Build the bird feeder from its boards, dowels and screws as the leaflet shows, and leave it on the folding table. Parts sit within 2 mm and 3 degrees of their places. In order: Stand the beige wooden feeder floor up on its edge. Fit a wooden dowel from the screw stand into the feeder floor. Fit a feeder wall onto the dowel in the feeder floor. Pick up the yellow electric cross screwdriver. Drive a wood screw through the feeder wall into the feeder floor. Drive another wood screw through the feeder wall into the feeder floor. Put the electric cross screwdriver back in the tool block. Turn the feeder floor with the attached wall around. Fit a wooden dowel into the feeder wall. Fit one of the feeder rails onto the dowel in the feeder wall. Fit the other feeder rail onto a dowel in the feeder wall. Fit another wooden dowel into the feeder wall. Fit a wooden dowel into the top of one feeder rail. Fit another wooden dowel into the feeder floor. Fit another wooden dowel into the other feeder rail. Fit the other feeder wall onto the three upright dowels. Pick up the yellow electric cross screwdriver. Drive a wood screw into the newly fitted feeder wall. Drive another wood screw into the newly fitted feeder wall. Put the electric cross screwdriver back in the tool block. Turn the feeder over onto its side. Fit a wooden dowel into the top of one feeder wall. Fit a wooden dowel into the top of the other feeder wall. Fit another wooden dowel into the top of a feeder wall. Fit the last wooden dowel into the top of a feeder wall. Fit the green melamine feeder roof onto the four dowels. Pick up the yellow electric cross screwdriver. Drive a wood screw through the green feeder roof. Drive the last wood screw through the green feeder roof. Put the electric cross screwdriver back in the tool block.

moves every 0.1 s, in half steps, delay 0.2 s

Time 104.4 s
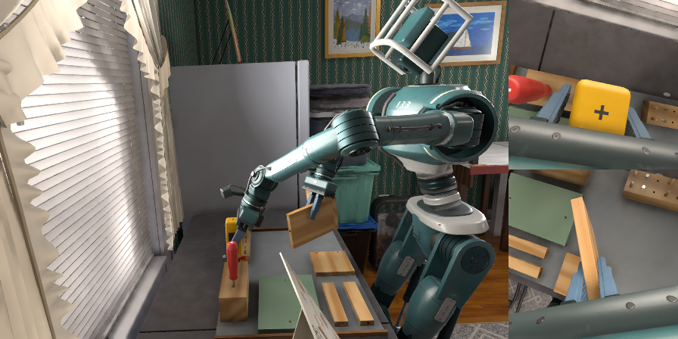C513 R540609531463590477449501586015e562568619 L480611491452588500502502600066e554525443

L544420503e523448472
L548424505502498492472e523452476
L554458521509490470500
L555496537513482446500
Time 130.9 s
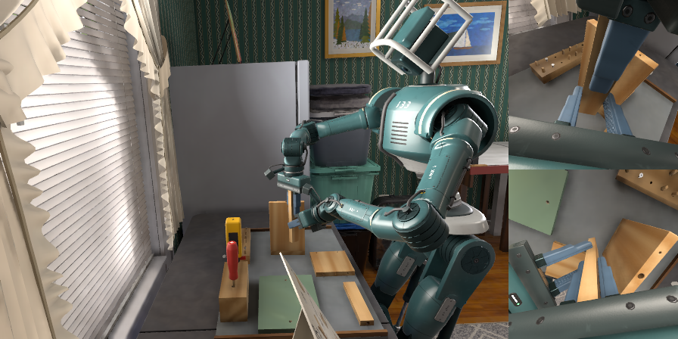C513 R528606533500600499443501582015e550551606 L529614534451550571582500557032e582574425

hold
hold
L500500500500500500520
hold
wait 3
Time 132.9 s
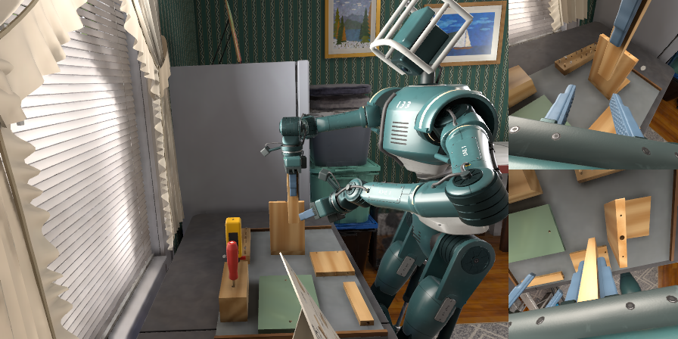C513 R527589534501600499508501600014e548544606 L538598509451550571582500557052e597552404

R496448510500576498500e498438510
R494452510500576498500
R494456512500574500500
R494458512500574500500e504460510
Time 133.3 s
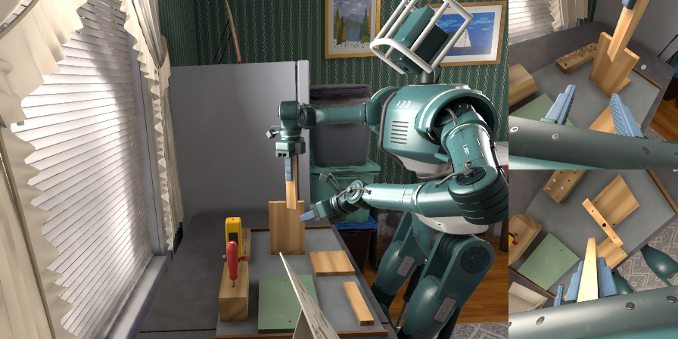C513 R527577536500600499560500580014e548534607 L538598508451550571583500556052e598552404

R494462514500576500500e506454512
R492464516502576500500
R492470516502576500500
R492474516500574500500
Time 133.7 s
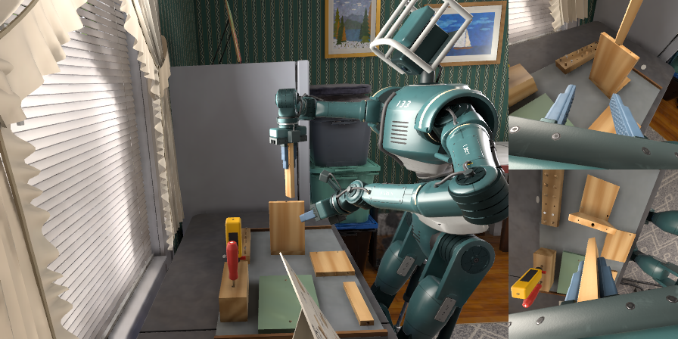C513 R525567539500600499595500530014e549524609 L538598508451550571583501557052e598552404

R492478518500576500500
R492480518500576500500
R492484518500576500500
R492490518502576500500
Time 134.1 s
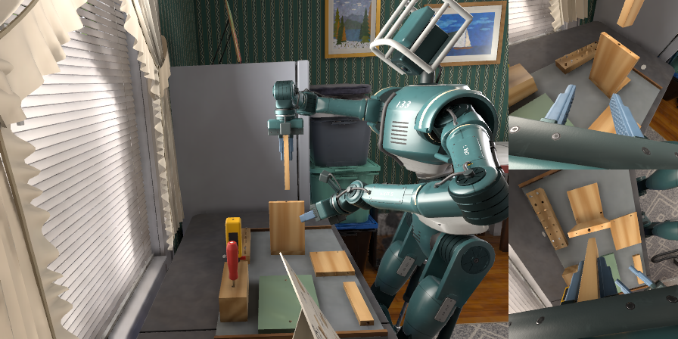C513 R523562542501600499598499483014e550522611 L538598508451550571583500556052e598552404

R490494520502576500500
R490498520500576500500
R490504520500576500500
R490510520500574500500
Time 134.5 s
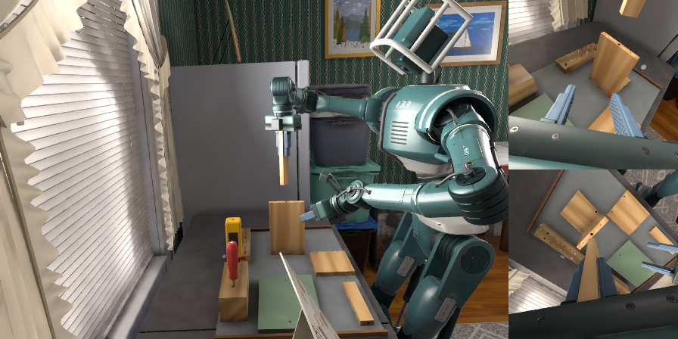C513 R521560546500600500575499433014e551520613 L538598508451550571583500557052e598552404

R488514522500576500500
R490520522500576500500
R490526522502576500500
R490530520502574500500
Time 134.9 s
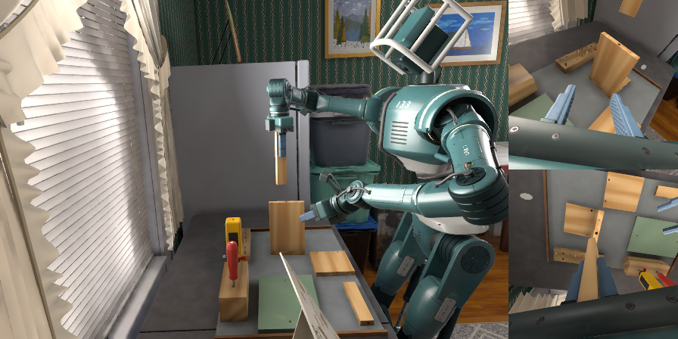C513 R519562551500600499521499402014e552520617 L538598508451550571582500557052e598552404

R488538518500574500500
R488546520500576500500
R490552520500576500500
R490558518500576500500
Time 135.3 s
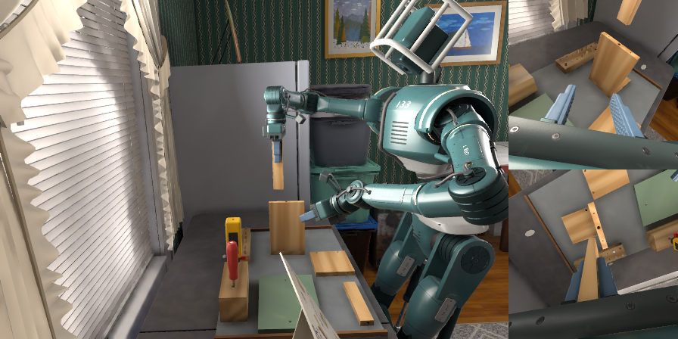C513 R516569555501600499467500405014e553524620 L538598508451550571582500557052e598552404

R490568516500574500500e502522508
R488576514500576500500e504530510
R490586512500576500500e502546506 Le500502500
R490594510500576500500
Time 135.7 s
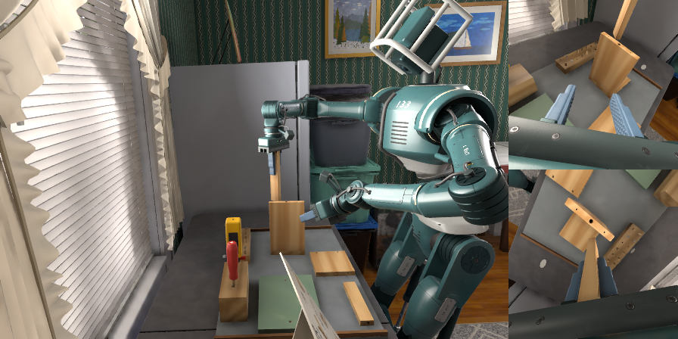C513 R515580558501600499427500431014e554527622 L538598508451550571583501557052e598552404

R490600506500574502500
R490610504500574500500
R492594494500560500500
R494560480500534500500
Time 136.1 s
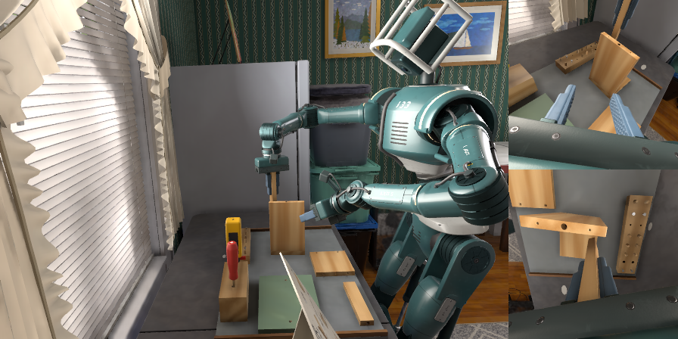C513 R512603561500600499401500486014e554540622 L538598508451550571582501557052e598552403

R497526474500512502500
R499510476
R498504486
R500502494500500500500
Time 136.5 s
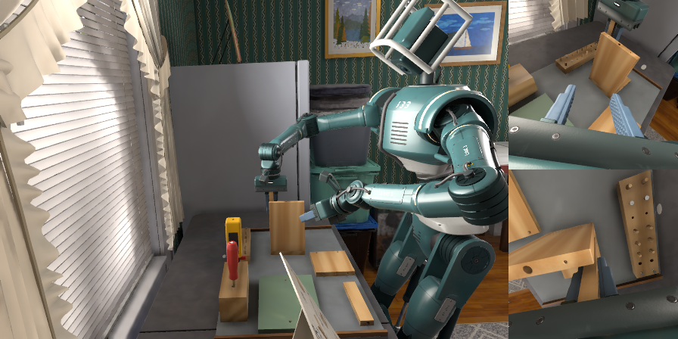C513 R511614557500600499400500509014e553545618 L538598508451550571582500557052e598552403

hold
hold
R498500498
R498502498
R498506498
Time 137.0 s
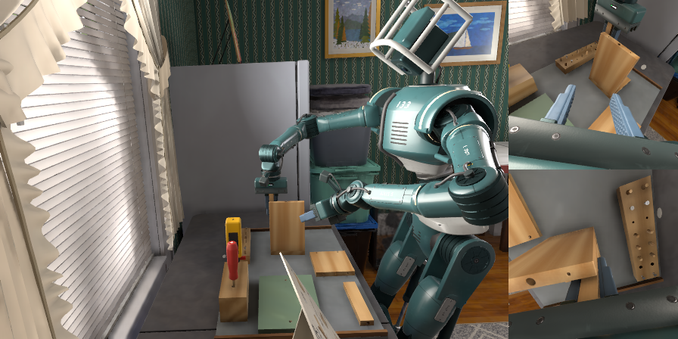C513 R511615555500600499400500509014e552545617 L538598508451550571583500557052e598552403

R498510498
R500514498
R502518498
R500522500
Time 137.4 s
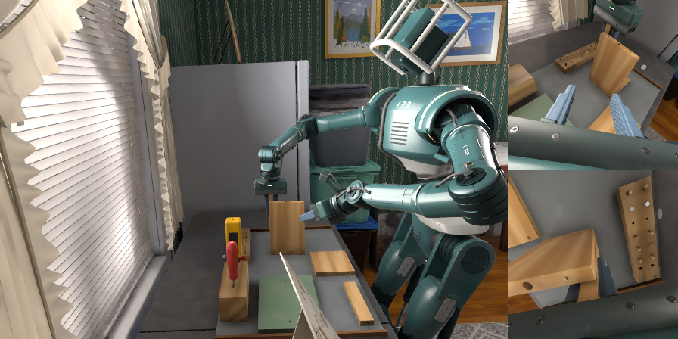C513 R511616555500600499400500509014e552546616 L538598508451550571582500557052e598552403

R500528500
R500534500
R500540500 L498502500
R500546500
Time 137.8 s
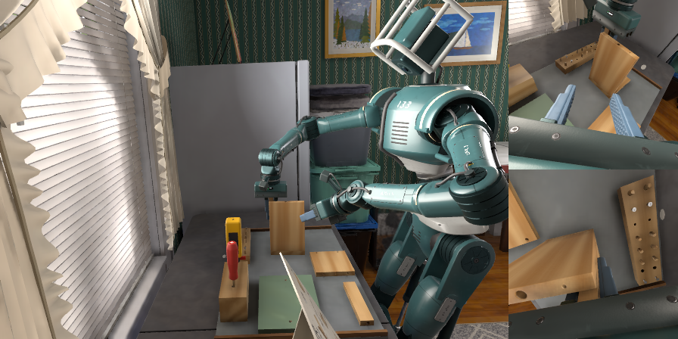C513 R511618555500600499400500509014e552547616 L538598508451550571583501556052e598552404

R500552500
R500552500
R500550500
R502550500
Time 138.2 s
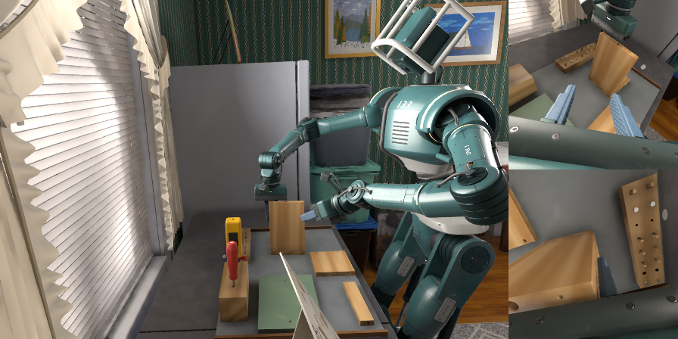C513 R511621555500600499400500509014e552549615 L539598508451550571583501556052e598552404

hold
hold
R500524500500500500518 L502518484486504496495e492474496
R500506502 L513536468470510489500e486460496
R500500500 L523552448450514485500
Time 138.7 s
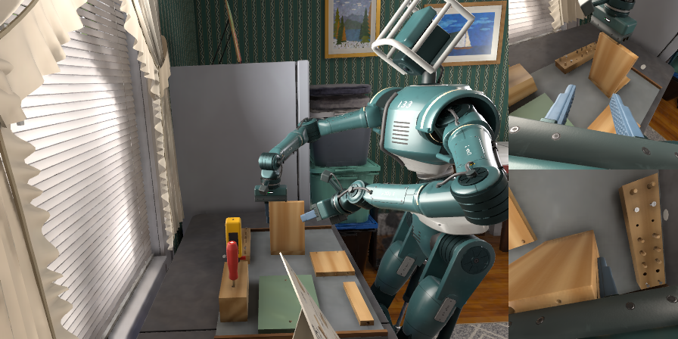C513 R511622555500600499400500509014e552549615 L539598508451550571583501556052e598552404

R502498500500500500500 L539562435438520479500
R500488500 L546566425432522477500
R500474500 L546570421430522476500
R498450500 L546570419428522476500
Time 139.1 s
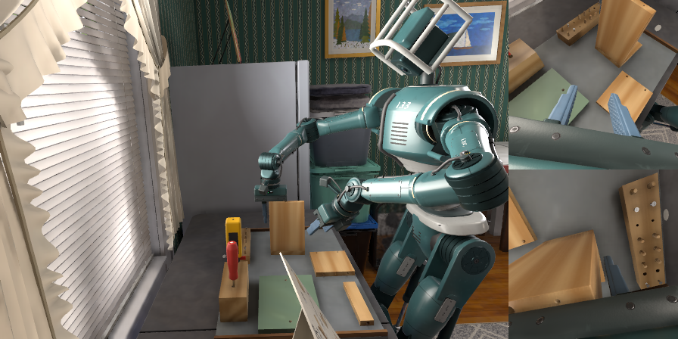C513 R511621555501600499400501509032e552548615 L544610496466579551589510544047e594543403

R500430500 L544566417428522476500e447500527
R500412500 L542562417428522478500
R500408500500502500490 L540560417428522478500
R496420500498504500500 L542560417428522476500
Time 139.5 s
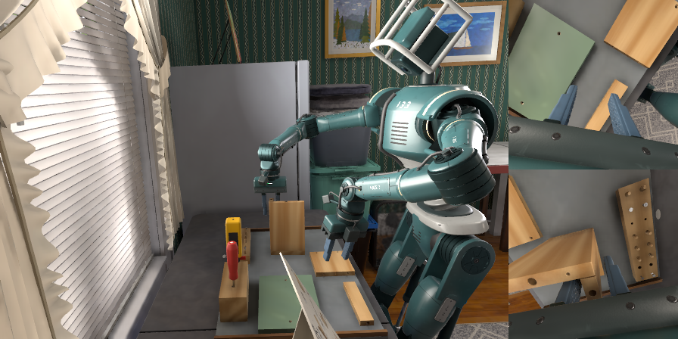C513 R511612555500600499400500509032e552544617 L553622481483597515596513526047e588543406

R488442506492508502500 L540554421432522479500
R457476523480518506500 L531544435444518483500
R425510540468530509500 L523532452458512487500e463524541
R411550550468532509500 L511516476476506493500
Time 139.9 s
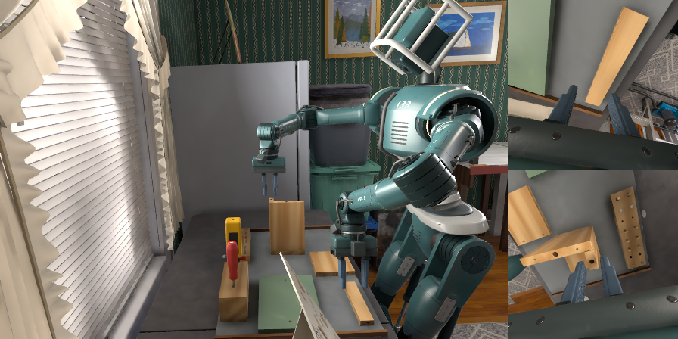C513 R509594556499600495401499513022e553537621 L562635462497593463600504503047e574549417

R415574548474526509500 L502506494
R423590542478520508500
R431598537480520508500
R441610531480520508500 L500500500
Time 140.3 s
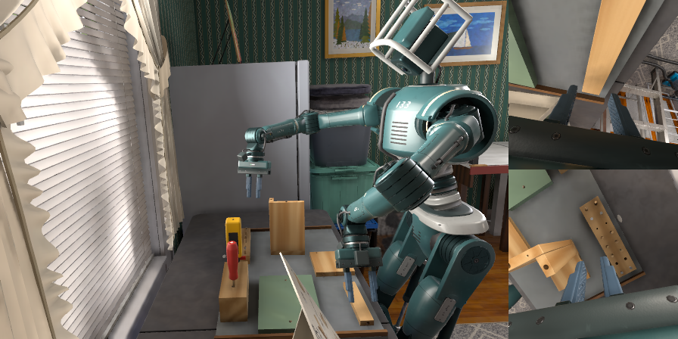C513 R491605566489596475406498534022e556547625 L564639458499587450600501498047e571551421

R451612525480520510500
R470596515484516508500
R484572508488512506500
R494540502
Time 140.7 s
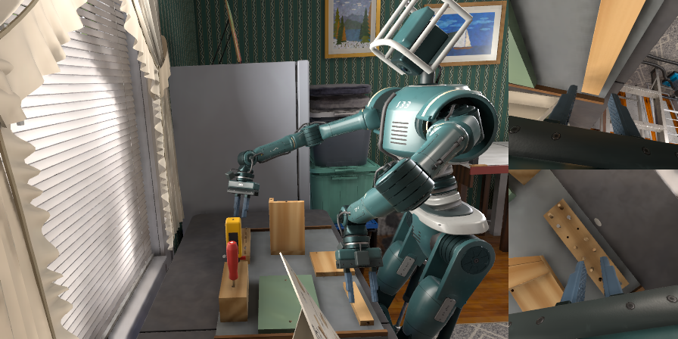C513 R481624572482592465411500545022e557556621 L564639458499587450600501499047e571551421

hold
hold
hold
R500510498 L500510500
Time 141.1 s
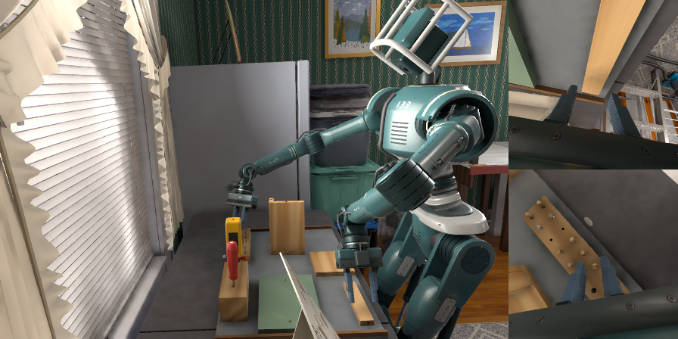C513 R479634573478589461413500550022e558562618 L564639458499587450600501499047e571551421

R498518498500502502500 L498522500500502500500
R500524498 L498530500
R500526498 L500532500
R500522498 L500526500
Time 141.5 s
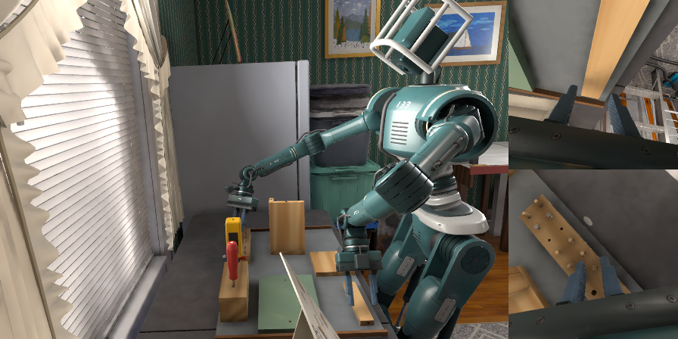C513 R479636573477589461414500551022e558563617 L564642458498587450600501498047e571552421

R500512498 L500520500
R500504500 L500510500
hold
L500500500
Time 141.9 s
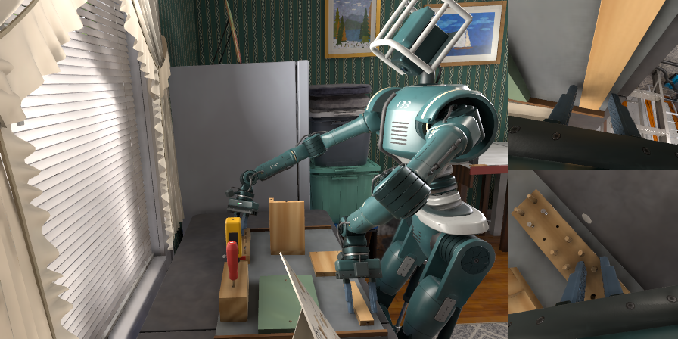C513 R479640572477589461414500551022e558565615 L564647458498587450600501498047e571555423

R498500500500500500478 L500500500500500500460
L500500500500500500460
L500500500500500500460
L500500500500500500466
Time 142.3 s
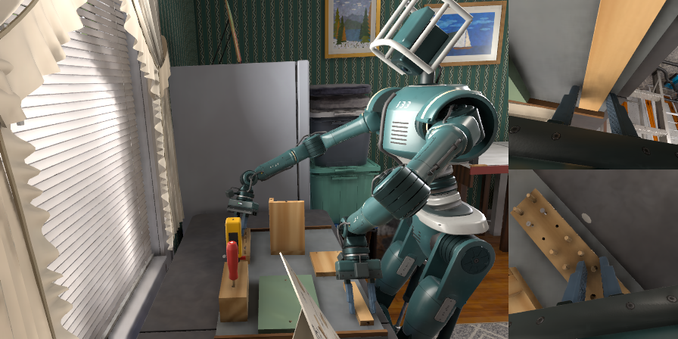C513 R479640573477589461414500551012e558565615 L564647458498587450600501498033e571555423

hold
hold
hold
hold
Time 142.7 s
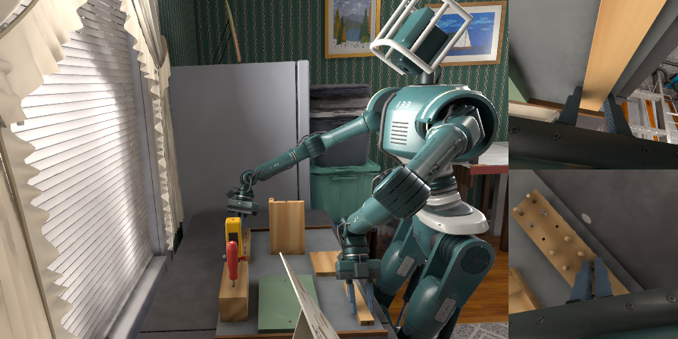C513 R479640573477589461414500551006e558565615 L564647458498587450600501498033e571555423

hold
R500494500
R500486500
R500474500
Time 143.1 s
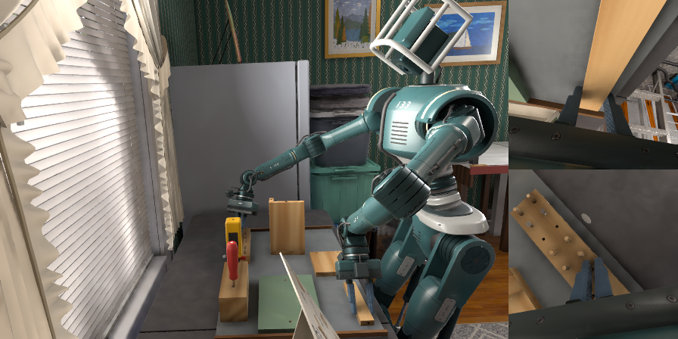C513 R479640573477589461414500551006e558565615 L564647458498587450600501498032e571555423

R500466500
R500458500500498500500
R506456502500494500500
R536464499500478500500
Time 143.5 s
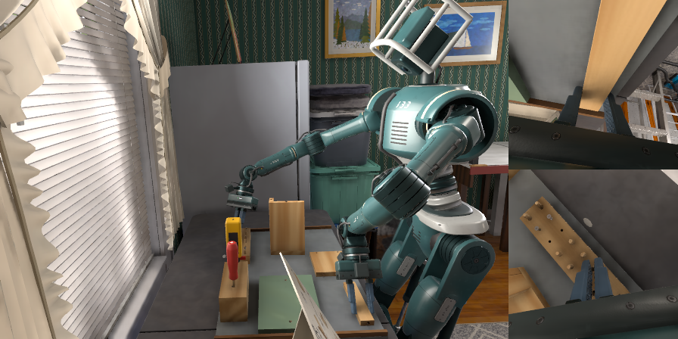C513 R478634573477589461414499551006e558563618 L564647458498587450600501498032e571555423

R572478498500462498500
R600496490498462498500
R612512482498472498500e543498563
R619520475500480500500
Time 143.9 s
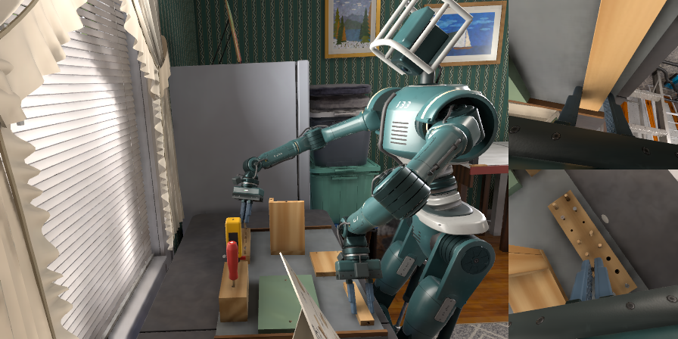C513 R491627572485589457405499532006e563559629 L564647458498587450600501498032e571555423

R615520470500484500500
R617520466498484498500
R613518464498484498500
R603514452500484498500
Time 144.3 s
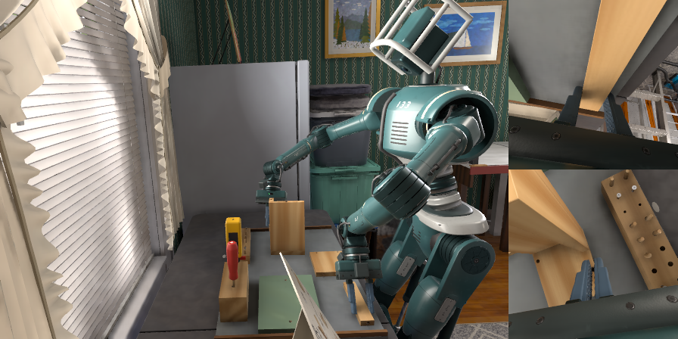C513 R515631566491589455402499519006e572560639 L564647458498587450600501498032e571555423

R589512442500484500500
R569518445
R547526459
R525526477500498498500
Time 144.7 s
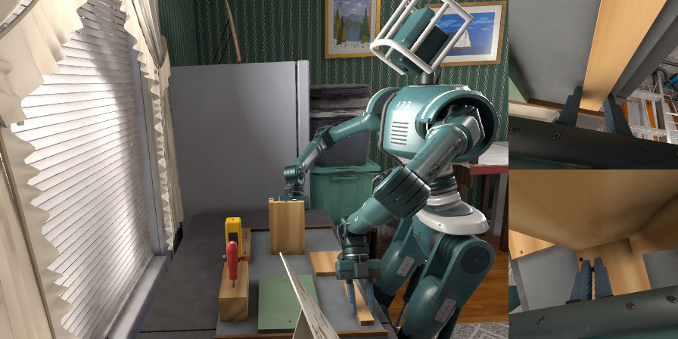C513 R533634556495589455400499509006e575561641 L564647458498587450600501498032e571555423

R508520492
hold
R498504500
R498500500
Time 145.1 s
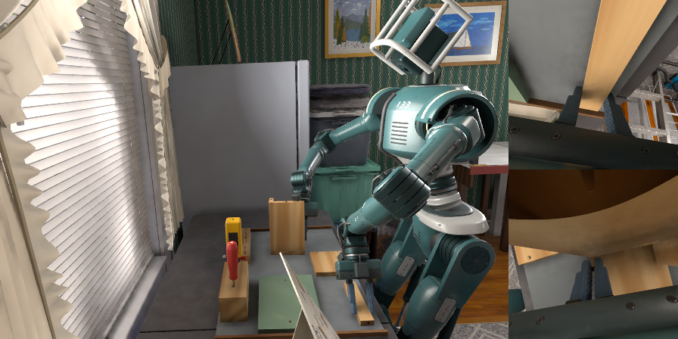C513 R537639552496589455400500508006e574565639 L564647458498587450600501498032e571555423

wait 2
R498502500500500502500
R498506500500502502500
R500512500
R500514500
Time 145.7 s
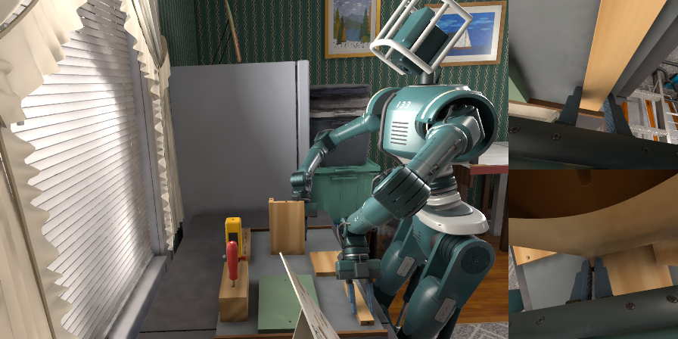C513 R537639552495589455400499508006e574565638 L564647458498587450600501498032e571555423

R500516498
R500518498
R500520498e496504494
R500520498
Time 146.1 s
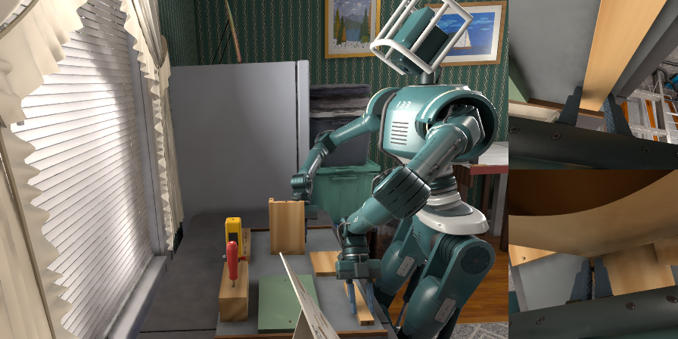C513 R537641552495589455400499509006e575566638 L564647458498587450600501498032e571555423

R500518498
hold
hold
R500508498500500500510 L498490500
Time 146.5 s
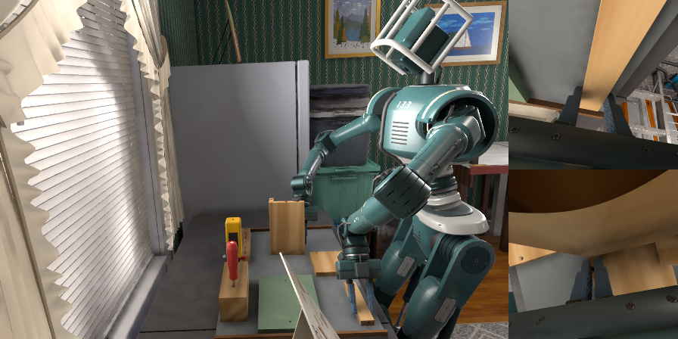C513 R537642552495589454400499509006e574566638 L564647458498587450600501498032e571555423

R500500500500500500509 L496478502500498502500
L490464516508488510500
R500492502 L483460534516478522500
R500486502 L473466553525466535500
R500472502500502502521 L463478569531456545500
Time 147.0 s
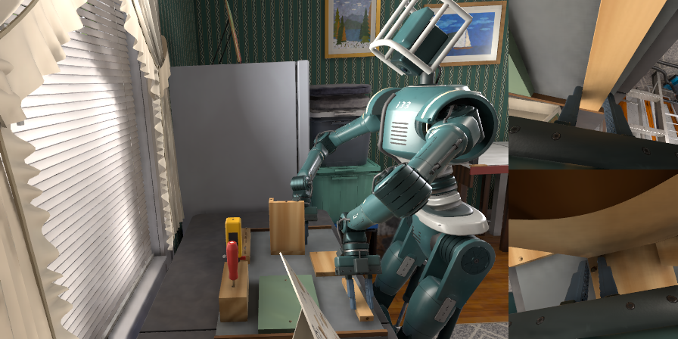C513 R537642552495589454400499509015e574566638 L562641460497588453600506504032e572553421

R500452512 L458482575535450549500
R499432524502498500500 L458482575535450551500
R489414532508492500500 L458480573535450551500e498524514
R479404530514486500500 L458478573535450551500e494530522
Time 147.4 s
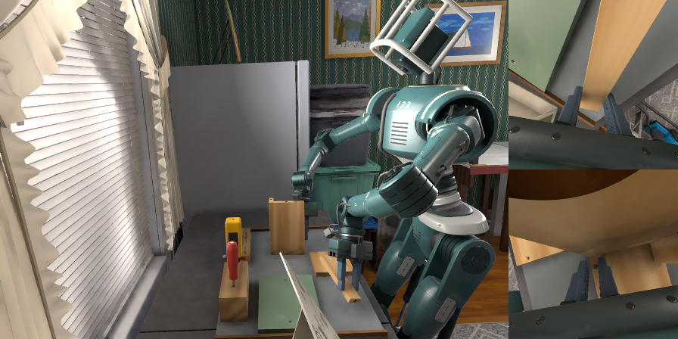C513 R537635554494589455401498510015e576562642 L555636474480593471587531539032e573556421

R474396517518482502500 L456476573535452551500e493540530
R476394501520482502500 L456476571535452551500e493548538
R480394482520482500500 L457476569535450551500e491550546
R485398464518482500500 L459476567537450551500e491554556
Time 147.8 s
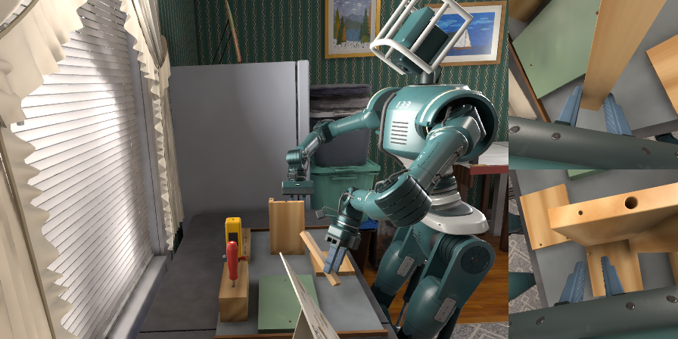C513 R533614559497593463400496500034e571551642 L546631490455587483552542574032e571564427

R489406450518484500500 L459474567535452551500
R491408440518486502500e439444431 L459472565535452551500
R494414428516486502500 L461472565535450551500
R498422422516486502500 L463474561535452549500
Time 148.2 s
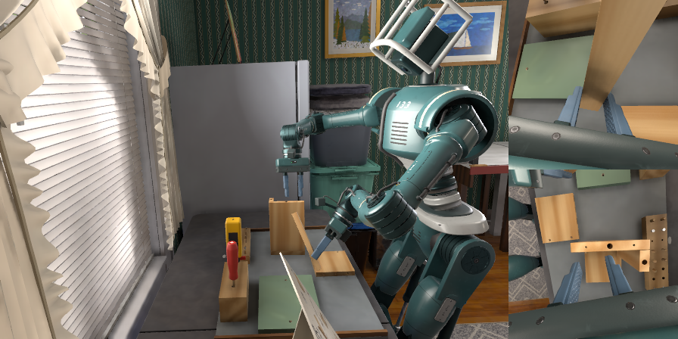C513 R530595552500597474401497489036e562544634 L538626502434573484513532594032e570573437

R500432414514486500500 L471478551527462541500
R500442408514486500500 L479484538519472530500
R500464400516484502500 L490490520512484516500
R500490404518484502500
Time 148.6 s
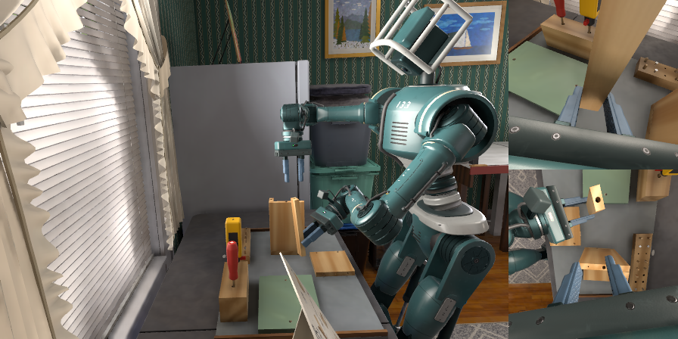C513 R529579536500599485402497478036e550532615 L531621515420554474473506596032e570583454

R499522432514488502500
R499540466508492502500
R498532490504496502500
hold
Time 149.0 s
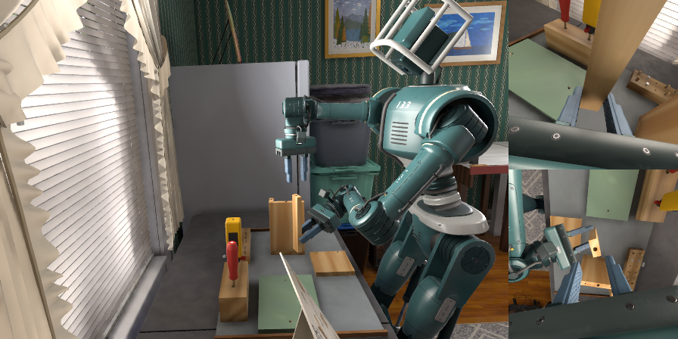C513 R529576517501600497405500468036e546527592 L530619517418549471466498594032e570585458

R500502500
hold
hold
hold
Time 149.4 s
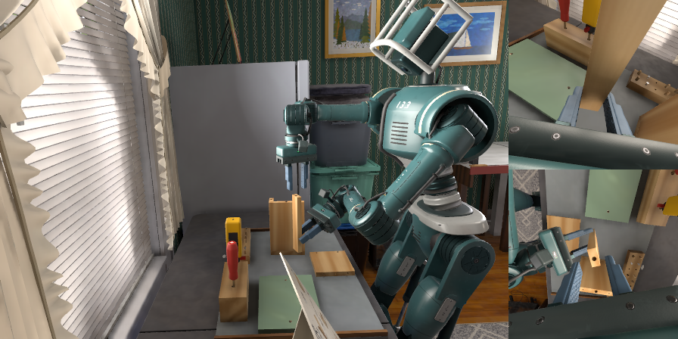C513 R529580516500600499406500466036e546529589 L530619517418549471466499594032e570585458

R500510500
R498526498500498500500
R498548498
R498564498
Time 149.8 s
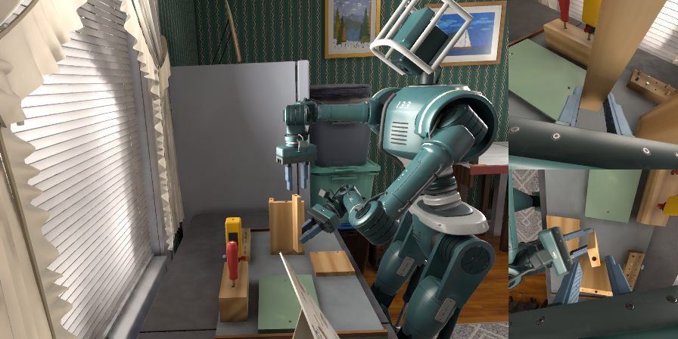C513 R529580516500600499406499466036e546529589 L530619517418549471466499594032e570585458

R500574500
R500576500
R500568500
R500558500
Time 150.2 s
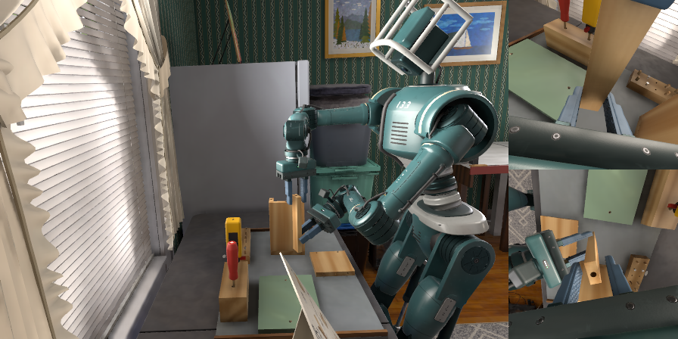C513 R529595516500600499406500465036e546538589 L530619517418549471466499594032e570585458

R500538500
R500520500500500500500
hold
hold
